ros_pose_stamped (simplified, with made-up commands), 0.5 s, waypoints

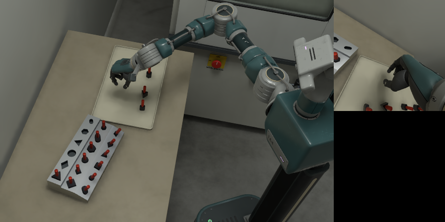R 472 -506 922, 0 0 -100, 73 -68 0, 11, tips 15 29 124, 16 66 126, 6 43 74, -10 40 66, -21 39 59. Base. Camera 803 566 2213, -28 -55 -79, -94 34 10
pose: {position: {x: 0.4721, y: -0.5058, z: 0.9220}, orientation: {x: -0.917, y: -0.398, z: 0.002, w: 0.001}}
gripper: {position: 0.0110}
thumb: {thumb_x: 0.0146, thumb_y: 0.0285, thumb_z: 0.1245}
index: {index_x: 0.0156, index_y: 0.0658, index_z: 0.1255}
middle: {middle_x: 0.0061, middle_y: 0.0432, middle_z: 0.0744}
ring: {ring_x: -0.0098, ring_y: 0.0401, ring_z: 0.0660}
little: {little_x: -0.0213, little_y: 0.0391, little_z: 0.0594}
base: {forward: 0.0000, left: 0.0000, turn_left: 0.000}

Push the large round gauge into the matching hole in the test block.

pose: {position: {x: 0.3230, y: -0.6445, z: 0.9072}, orientation: {x: -0.983, y: -0.181, z: 0.001, w: -0.003}}
gripper: {position: 0.0108}
thumb: {thumb_x: 0.0145, thumb_y: 0.0286, thumb_z: 0.1245}
index: {index_x: 0.0155, index_y: 0.0663, index_z: 0.1255}
middle: {middle_x: 0.0057, middle_y: 0.0437, middle_z: 0.0741}
ring: {ring_x: -0.0099, ring_y: 0.0403, ring_z: 0.0653}
little: {little_x: -0.0211, little_y: 0.0390, little_z: 0.0594}
base: {forward: -0.0001, left: -0.0001, turn_left: 0.000}
